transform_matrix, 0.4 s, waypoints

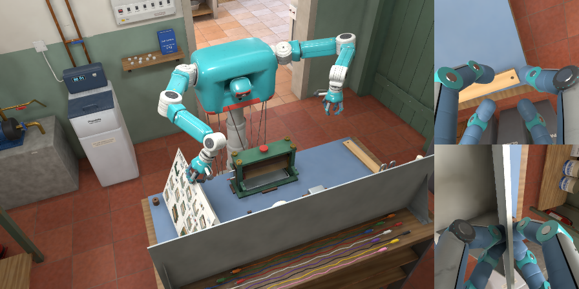R 588 -403 271, 0 -54 -84, -68 -62 39, 2, tips 0 -7 119, 8 0 120, 0 9 120, -8 0 120. L 399 372 263, 0 0 -100, -90 -44 0, 35, tips 0 24 123, 24 0 123, 0 -25 123, -24 0 123. Base. Camera 1503 -507 1292, -72 18 -67, 31 95 -8
right matrix: 0.729 -0.684 -0.001 0.588 -0.578 -0.615 -0.537 -0.403 0.367 0.392 -0.844 0.271; gripper: 0.002; thumb: 0.000 -0.007 0.119; index: 0.008 0.000 0.120; middle: 0.000 0.009 0.120; ring: -0.008 0.000 0.120
left matrix: 0.439 -0.898 -0.001 0.399 -0.898 -0.439 0.004 0.372 -0.004 -0.001 -1.000 0.263; gripper: 0.035; thumb: 0.000 0.024 0.123; index: 0.024 0.000 0.123; middle: 0.000 -0.025 0.123; ring: -0.024 0.000 0.123
base: 0.000 0.000 0.000

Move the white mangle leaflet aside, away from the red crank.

right matrix: 0.862 -0.484 0.149 0.558 -0.352 -0.785 -0.509 -0.383 0.363 0.386 -0.848 0.313; gripper: 0.000; thumb: 0.000 0.008 0.108; index: -0.018 0.000 0.097; middle: 0.000 -0.017 0.098; ring: 0.020 0.000 0.095
left matrix: 0.439 -0.898 0.001 0.398 -0.898 -0.439 0.003 0.372 -0.003 -0.002 -1.000 0.263; gripper: 0.036
base: 0.000 0.000 -0.001
